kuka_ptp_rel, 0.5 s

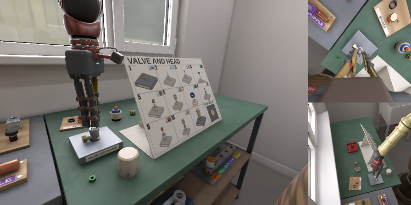R joints 21 23 33 91 0 33 -43, 554 -203 875, 0 0 -100, 37 -93 0, 19. Torso joints 249. Base. Camera 241 48 1046, 42 -85 -31, -89 -45 4

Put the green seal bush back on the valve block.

PTP_REL {A1 -1.70, A2 -7.07, A3 0.68, A4 6.36, A5 0.02, A6 -0.01, A7 1.68}
GRIP(30.3)
